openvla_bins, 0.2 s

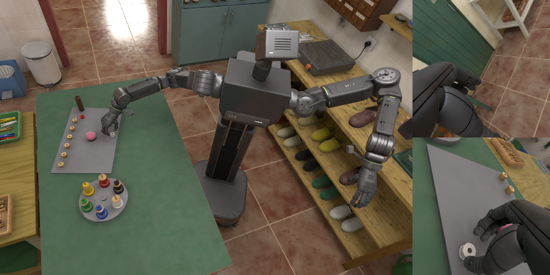R -485 -32 1351, -13 60 79, -68 53 -51, 29, tips 13 19 105, 20 60 105, 6 60 105, -8 34 55, -18 32 50. L 534 201 969, -12 59 79, 18 -77 61, 81, tips 13 10 103, 18 -89 104, 3 -90 105, -11 -90 102, -24 -88 86. Base. Camera 1156, 12 -60 -79

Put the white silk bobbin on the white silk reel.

129 128 128 128 128 128 91 128 128 128 128 128 128 128 128 128 128 128 128 128 128 128 128 128 128 128 128 128 255 128 128 128 128 128 128 128 128 128 128 128 128 128 128 128 128 128 128
